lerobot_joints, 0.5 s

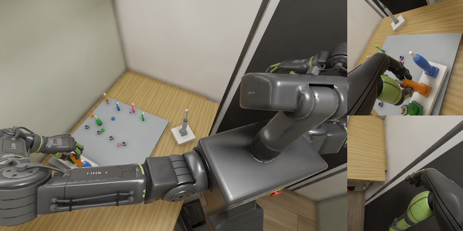R joints 68 105 -27 136 -69 78 -157, 284 -317 351, 1 0 -100, 96 29 0, 96, tips 15 -12 123, 21 106 124, 4 106 125, -13 107 122, -28 104 102. L joints -9 112 -29 75 -20 78 57, 299 554 156, 1 1 -100, -13 99 1, 13, tips 16 -32 124, 24 -58 125, 6 -61 125, -9 -40 59, -21 -40 54. Torso joints 420. Base. Camera -83 285 848, 54 -22 -81, -31 -95 5
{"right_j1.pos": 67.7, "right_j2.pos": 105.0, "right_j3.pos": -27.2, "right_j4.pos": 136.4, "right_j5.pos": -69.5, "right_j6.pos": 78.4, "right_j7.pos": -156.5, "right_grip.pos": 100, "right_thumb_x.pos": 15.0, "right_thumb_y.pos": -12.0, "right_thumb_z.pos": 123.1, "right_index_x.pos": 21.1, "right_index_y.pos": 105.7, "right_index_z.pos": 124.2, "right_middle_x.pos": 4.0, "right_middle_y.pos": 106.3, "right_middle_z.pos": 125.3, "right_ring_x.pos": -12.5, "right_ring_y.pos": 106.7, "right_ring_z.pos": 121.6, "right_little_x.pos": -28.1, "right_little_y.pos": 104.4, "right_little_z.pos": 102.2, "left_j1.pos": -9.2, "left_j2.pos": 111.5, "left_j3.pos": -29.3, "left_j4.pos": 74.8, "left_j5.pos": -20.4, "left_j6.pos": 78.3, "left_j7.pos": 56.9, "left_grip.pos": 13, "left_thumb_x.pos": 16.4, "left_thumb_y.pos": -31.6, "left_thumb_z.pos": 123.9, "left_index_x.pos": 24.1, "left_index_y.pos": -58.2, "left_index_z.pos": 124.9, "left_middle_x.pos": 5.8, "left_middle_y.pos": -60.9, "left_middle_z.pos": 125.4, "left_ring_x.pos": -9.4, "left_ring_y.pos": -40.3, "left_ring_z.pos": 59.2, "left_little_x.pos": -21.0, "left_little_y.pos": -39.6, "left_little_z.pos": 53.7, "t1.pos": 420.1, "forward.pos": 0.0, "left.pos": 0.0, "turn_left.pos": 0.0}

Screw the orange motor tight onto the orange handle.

{"right_j1.pos": 67.6, "right_j2.pos": 105.0, "right_j3.pos": -27.2, "right_j4.pos": 136.4, "right_j5.pos": -69.5, "right_j6.pos": 78.3, "right_j7.pos": -156.5, "right_grip.pos": 100, "right_thumb_x.pos": 14.9, "right_thumb_y.pos": -12.0, "right_thumb_z.pos": 123.1, "right_index_x.pos": 21.1, "right_index_y.pos": 105.6, "right_index_z.pos": 124.3, "right_middle_x.pos": 3.9, "right_middle_y.pos": 106.3, "right_middle_z.pos": 125.3, "right_ring_x.pos": -12.6, "right_ring_y.pos": 106.7, "right_ring_z.pos": 121.6, "right_little_x.pos": -28.2, "right_little_y.pos": 104.3, "right_little_z.pos": 102.2, "left_j1.pos": -38.2, "left_j2.pos": 115.6, "left_j3.pos": 0.0, "left_j4.pos": 69.1, "left_j5.pos": -39.5, "left_j6.pos": 97.0, "left_j7.pos": 20.0, "left_grip.pos": 0, "left_thumb_x.pos": 16.4, "left_thumb_y.pos": -53.4, "left_thumb_z.pos": 116.0, "left_index_x.pos": 21.8, "left_index_y.pos": -47.6, "left_index_z.pos": 121.1, "left_middle_x.pos": 5.5, "left_middle_y.pos": -49.0, "left_middle_z.pos": 119.5, "left_ring_x.pos": -10.4, "left_ring_y.pos": -41.3, "left_ring_z.pos": 57.0, "left_little_x.pos": -21.0, "left_little_y.pos": -40.6, "left_little_z.pos": 51.7, "t1.pos": 420.6, "forward.pos": 0.0, "left.pos": 0.0, "turn_left.pos": 0.0}
